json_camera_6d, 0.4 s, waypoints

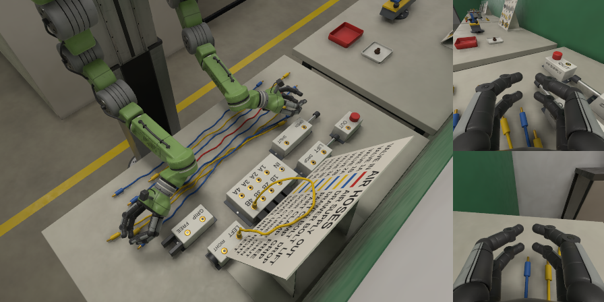R -265 242 868, -54 83 -14, -81 -48 34, 13, tips 18 -15 145, 18 14 145, -18 14 145, -18 -15 145. L 268 -184 1144, 91 -3 41, 27 80 -54, 20, tips 18 18 146, 18 -18 147, -18 -18 147, -18 18 147. Base. Camera 939, -1 -56 -83
{"right": {"position": [-0.265, 0.242, 0.868], "rotation": [-0.212, -0.297, -0.931, -0.813, -0.475, 0.336], "gripper": 0.013, "thumb": [0.018, -0.015, 0.145], "index": [0.018, 0.014, 0.145], "middle": [-0.018, 0.014, 0.145], "ring": [-0.018, -0.015, 0.145]}, "left": {"position": [0.268, -0.184, 1.144], "rotation": [0.312, -0.605, -0.733, 0.268, 0.796, -0.543], "gripper": 0.020, "thumb": [0.018, 0.018, 0.146], "index": [0.018, -0.018, 0.147], "middle": [-0.018, -0.018, 0.147], "ring": [-0.018, 0.018, 0.147]}, "base": [0.000, 0.000, 0.000]}

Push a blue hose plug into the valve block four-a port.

{"right": {"position": [-0.258, 0.242, 0.877], "rotation": [-0.209, -0.288, -0.935, -0.818, -0.472, 0.328], "gripper": 0.020, "thumb": [0.018, -0.018, 0.147], "index": [0.018, 0.018, 0.146], "middle": [-0.018, 0.018, 0.147], "ring": [-0.018, -0.018, 0.147]}, "left": {"position": [0.260, -0.177, 1.151], "rotation": [0.307, -0.620, -0.722, 0.326, 0.781, -0.532], "gripper": 0.020, "thumb": [0.018, 0.018, 0.147], "index": [0.018, -0.018, 0.147], "middle": [-0.018, -0.017, 0.146], "ring": [-0.018, 0.019, 0.147]}, "base": [0.000, 0.000, 0.000]}
